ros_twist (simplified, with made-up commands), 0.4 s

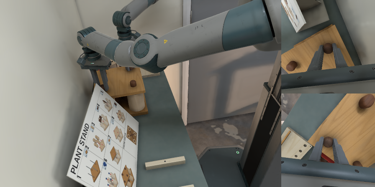R 571 -292 178, 0 0 -100, 75 66 0, 29. L 697 -126 179, 0 0 -100, 98 -21 0, 29. Base. Camera 434 669 768, 8 -77 -63, -99 -1 -12

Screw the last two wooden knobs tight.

right_twist: {linear: {x: 0.000, y: 0.000, z: 0.000}, angular: {x: 0.00, y: 0.00, z: -2.08}}
right_gripper: {position: 0.000}
left_twist: {linear: {x: -0.001, y: -0.002, z: 0.000}, angular: {x: 0.00, y: 0.00, z: -2.08}}
left_gripper: {position: 0.000}
cmd_vel: {linear: {x: 0.000, y: 0.000}, angular: {z: 0.000}}
